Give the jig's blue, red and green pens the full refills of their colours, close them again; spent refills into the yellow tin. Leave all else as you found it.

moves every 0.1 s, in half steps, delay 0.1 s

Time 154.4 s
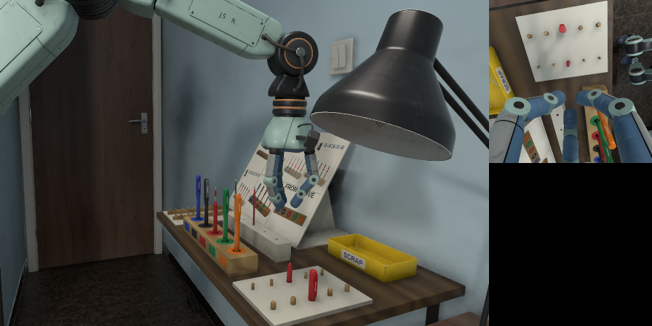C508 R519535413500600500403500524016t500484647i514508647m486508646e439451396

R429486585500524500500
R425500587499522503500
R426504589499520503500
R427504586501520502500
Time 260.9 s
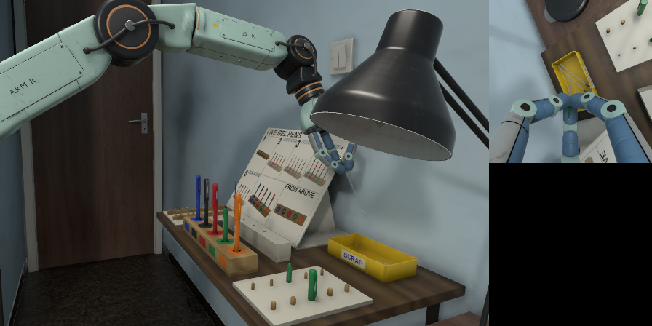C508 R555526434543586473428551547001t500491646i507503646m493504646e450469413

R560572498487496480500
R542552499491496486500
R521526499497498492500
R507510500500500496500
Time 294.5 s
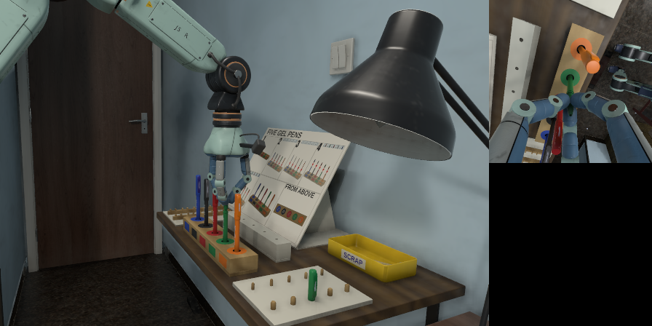C508 R493543439501600501404501473003t500490645i508504646m490505646e423442402

Rt499510495i489496494
Rt499511495
Rt499511495
Rt499510495
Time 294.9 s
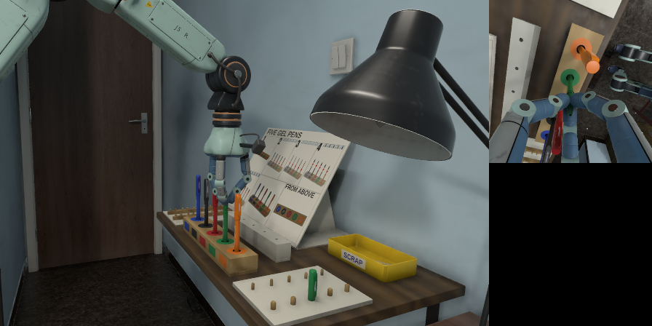C508 R493543439501600501404501473003t500490646i508504646m490505646e423442402

Rt499510494
R500502500500502500500t498510494
R500502500501534502500t498510494
R500504500499580503500t498510495
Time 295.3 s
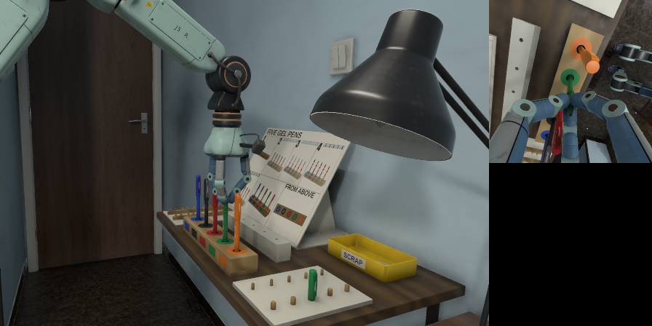C508 R493543439501600501404501474003t500491646i508504646m490505646e423442402

R500504500499604503500t498510495
R500502500499610503500t498510495
R500500500499578503500t498510495
R500500500500532500500t498510495
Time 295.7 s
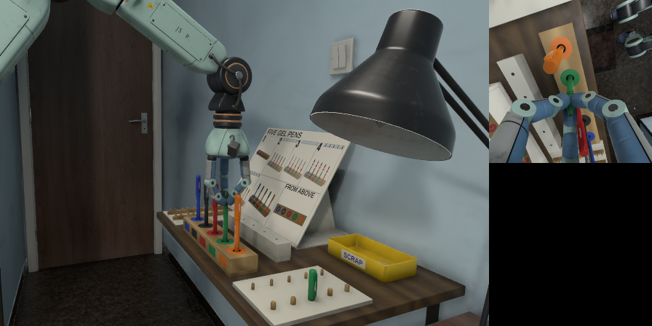C508 R492544439500600501410499543004t500491646i508504646m490505646e424443403

Rt498510495
Rt498510495
R500500500500500500500t498510494
R500500500499532503500t498510495
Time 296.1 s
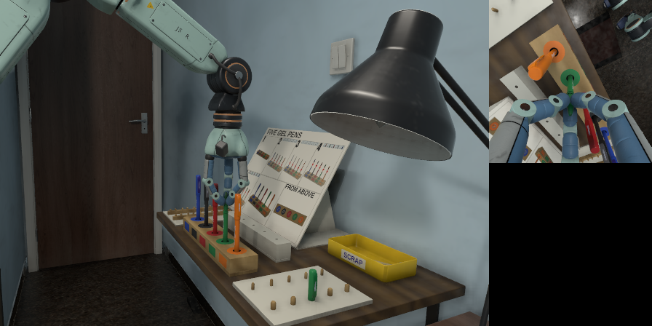C508 R492544439500600501417499555004t500490646i508504646m490505646e424443403

R500500500499576503500t498510495i490496495m514491491
R500500500499600503500t498510495
R500500500499606503500t498509495
R500500500499608503500t498509495
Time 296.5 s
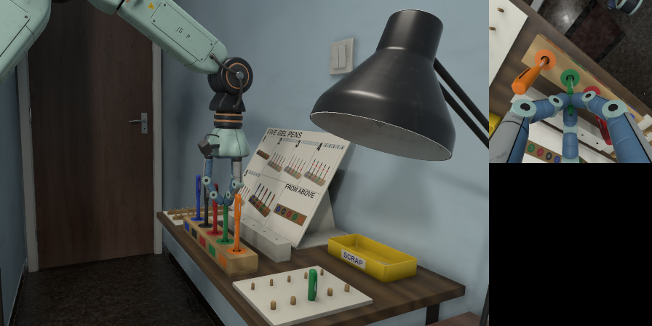C508 R492544439499600501452498588004t500491646i508504646m490505646e424443403

R500500500499608503500t498509495
R499500498499606503500t498509495
R501500497499606503500t498509495i489497494
R502500499499608503500t498509495
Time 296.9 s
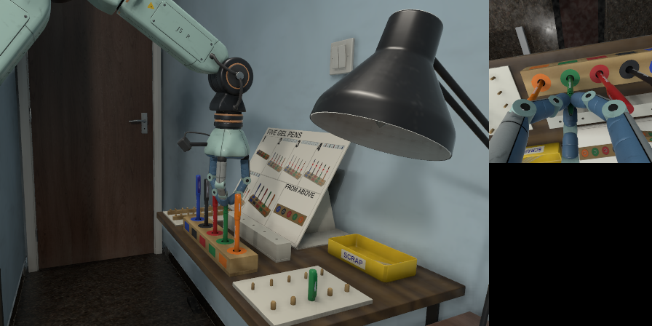C508 R492544439499600503532498595004t500491646i509504646m491505646e424443402

R500500500499608503500t498509495
R500500500499608503500t498509495
R500500500499608503500t498509495
R500500500499608503500t498509495
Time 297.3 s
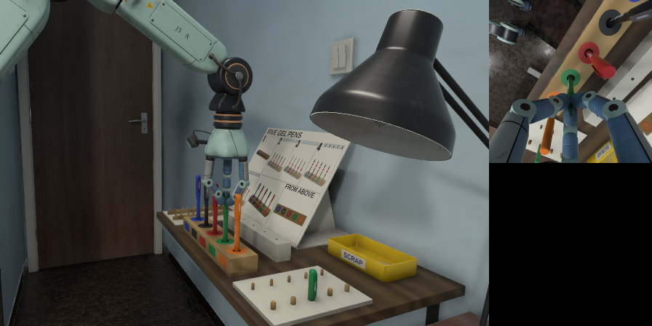C508 R492544439499600504595500531004t500491646i509505646m491505646e424442402

R500500500499608503500t499509495
R499500498499606503500t499509495
R499500498499606503500t499509495
R500500500498608501500t499509495
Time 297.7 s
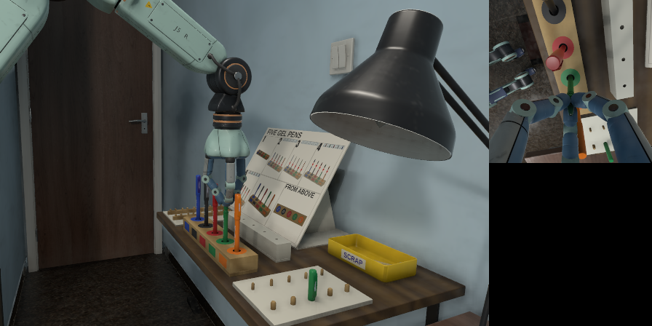C508 R492544439500600504592501461004t500491646i509505646m491505646e423442402

R500500500498608501500t499509495
R498500501499608503500t499509495
R498500501499606503500t499509495
R501500502499608503500t499509495
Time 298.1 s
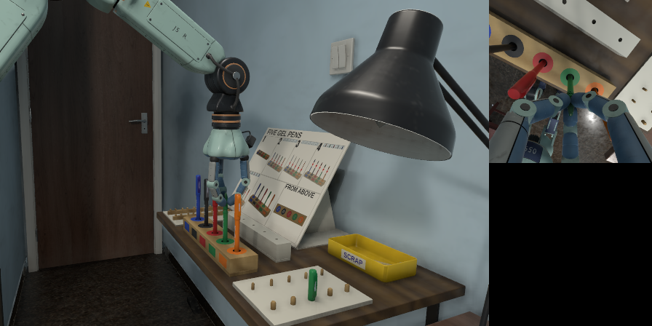C508 R492544439501600503534502406004t500491646i508505646m491505646e423442402

R501500502499608503500t499509495
R500500500499608503500t499509495
R500500500499608503500t499509495
R500500500498576501500t499509495
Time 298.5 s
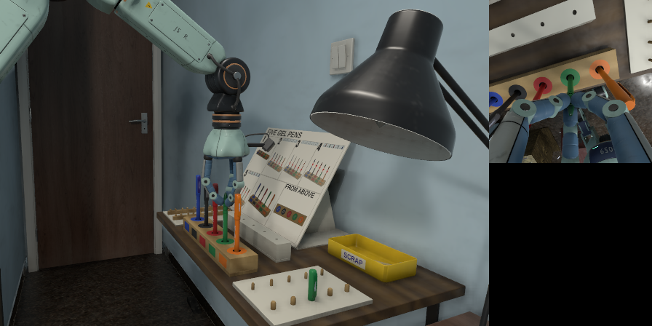C508 R493544439501600502454502411004t500491646i508505646m491505646e423442402

R500500500500532500500t499509495
Rt499509495
Rt499509495
Rt499508496i490497495m512492492
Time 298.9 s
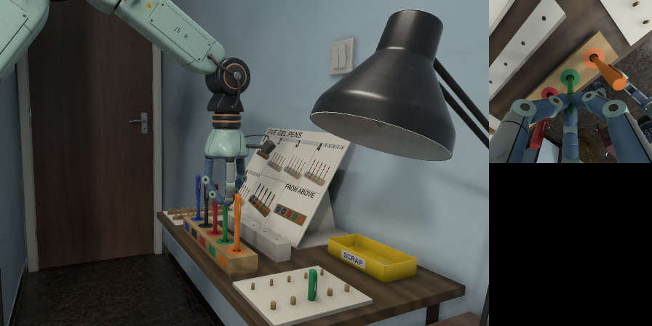C508 R493544439501600502427502432004t500491646i508505646m490505646e423442402

Rt499504498i496498498m506496497
Rt500499500i501500500m499500500
Rt500497500i502501500m498501500
Rt500496500i503502500m497502500
hold
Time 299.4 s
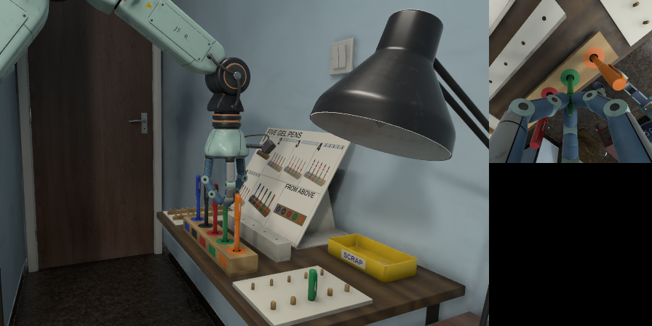C508 R493544439501600502427502431008t500488646i510505646m488506646e423442402

hold
Rt500499500i502502500
Rt500499500
R500500500500468500500t500498500
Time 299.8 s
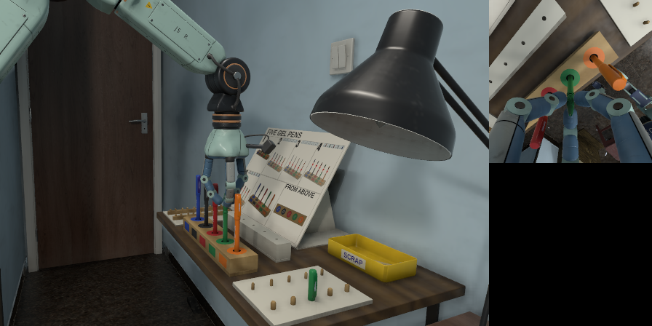C508 R493544439501600502427502431013t500486646i512507646m487508646e423442402

R500500500498422501500
R500500500497398499500i501500500
R500500500500394500500
R500500500500394500500
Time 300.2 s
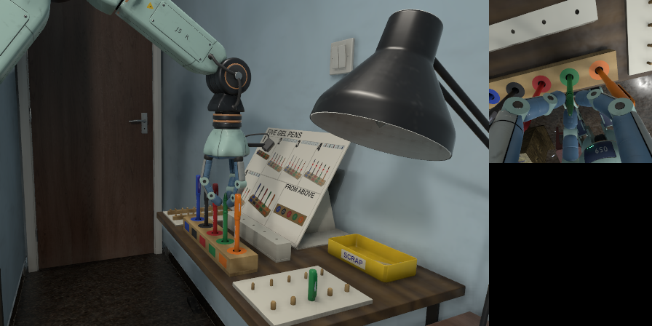C508 R492544439501600500478501403015t500484646i513508646m487508646e424443403

R500500500500392500500
R500500500500392500500t500500501
R500500500500392500500
R500500500500390500500
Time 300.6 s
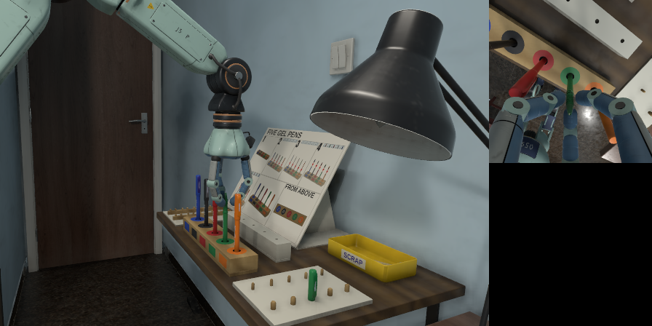C508 R492544439500600500556500417015t500484646i514508646m487508646e424443403

R500500500500392500500
R500500500500392500500
R500500500500392500500
R500500500501392502500
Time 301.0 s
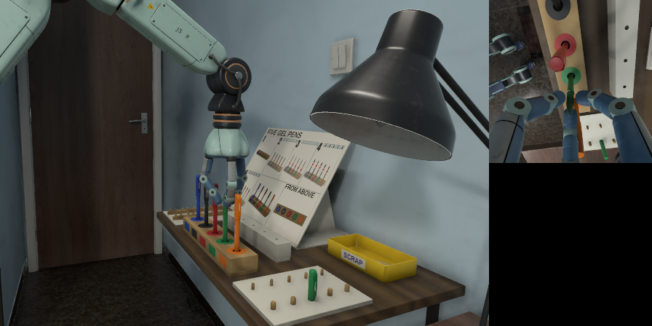C508 R492544439500600500599500485015t500484647i514508646m487508646e424443403

R500500500501390502500
R500500500500392500500
R500500500502394499500
R500500500502392499500
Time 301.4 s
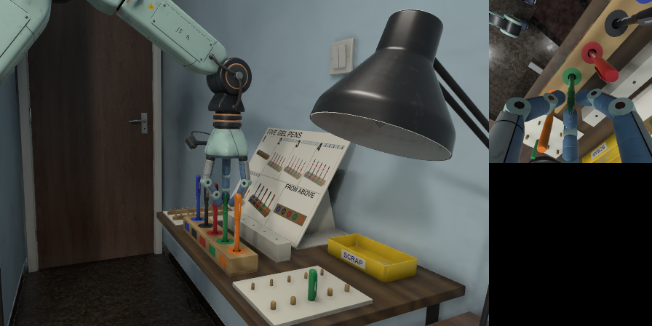C508 R492544439500600500571500571015t500484647i514508646m487508646e424443403

R500500500500392500500
R500500500500392500500
R500500500500392500500
R500500500500392500500
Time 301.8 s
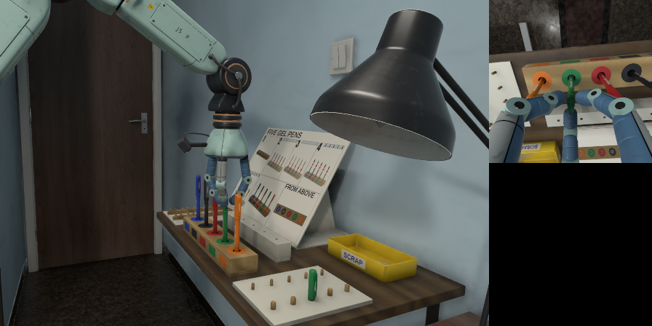C508 R492544439500600500495500600015t500484647i514508646m487508646e424443403

R500500500500392500500
R500500500502392499500
R500500500502392499500
R500500500500392500500
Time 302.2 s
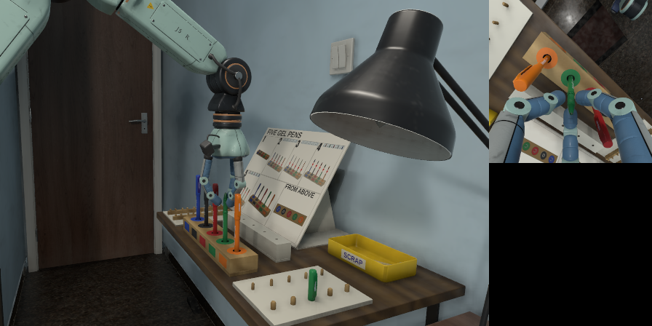C508 R492544439500600500431500572015t500484647i514508646m487508646e424443403

R500500500500390500500
R500500500500394500500
R500500500500392500500t500503500i498499500m502499500
R500500500502424499500t500505500i496498500m504498500
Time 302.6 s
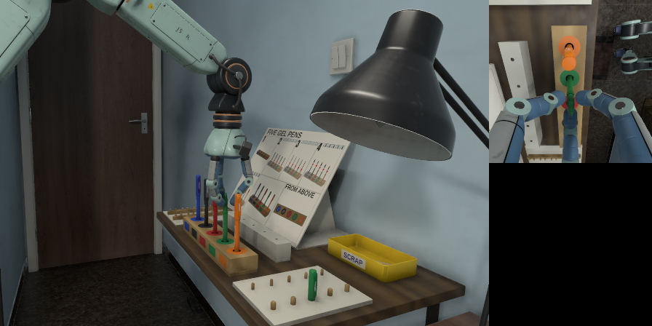C508 R492544439500600500400500497015t500484647i514508646m487508646e424443403

R500500500502470499500t500506499
R499500498500494500500t500506500i496498500m504498500
Rt500503500i496498500m500501500
Rt500499500i496498500m500500499
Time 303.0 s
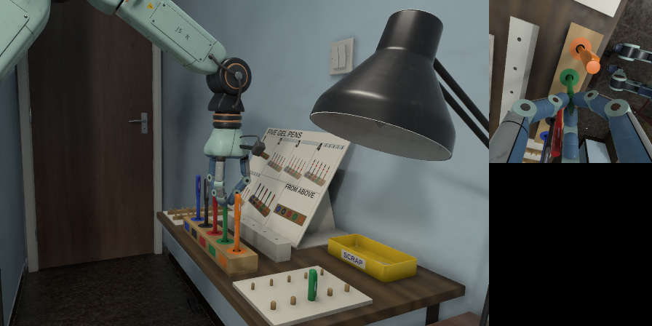C508 R492544439500600500404500473007t500490647i510506647m489506647e424443403

Rt500504497i496497497m505497497
Rt500508496i492495495m511493495
R501500502500502500500t500509495i492495494m511493494
R500500500500534500500t500508496m510494495
R500500500500578500500
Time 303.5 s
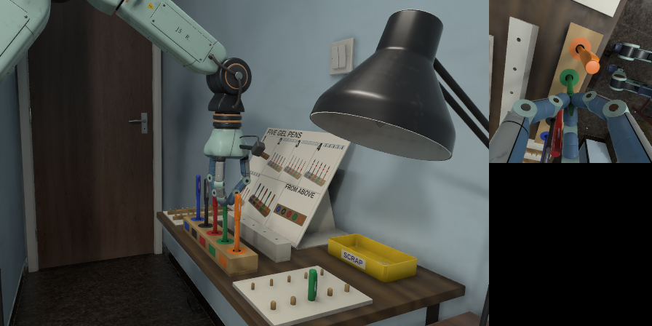C508 R492544439500600500403500474005t500490646i509505646m490505646e424443403

R500500500500602500500t500508496i490495494m510494494
R500500500498606501500t500509495i489495493m512493493
R500500500498608501500t500510495i487494492m513492492
R500500500500608500500m513491492
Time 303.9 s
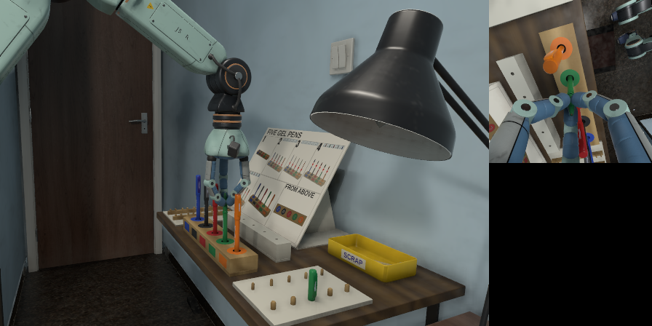C508 R492544439500600500409500542004t500491646i509505646m491506646e424443403

R500500500500608500500
R500500500498606501500
R500500500498610501500
R500500500500608500500
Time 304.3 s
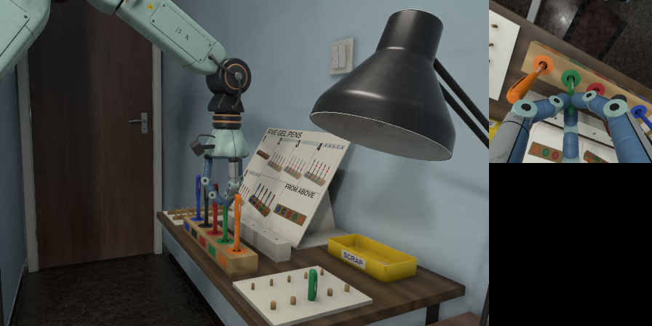C508 R492544439500600500469500595004t500491646i509504646m491506646e424443403

R500498500500608500500
R502500499498606501500
R502500499498608501500
R500498500500608500500
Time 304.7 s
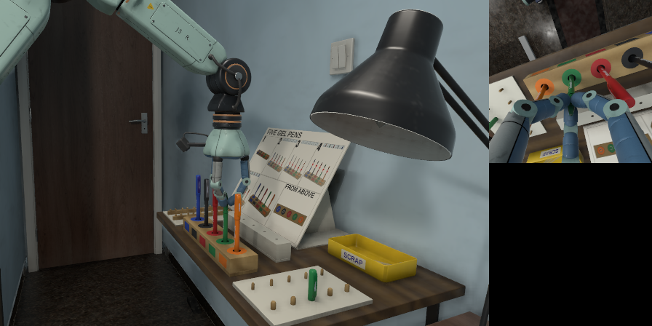C508 R492544439500600500549500587004t500491646i509504646m491506646e424443403

R500500500500610500500
R500500500500606500500
R500500500498608501500
R500500500498608501500
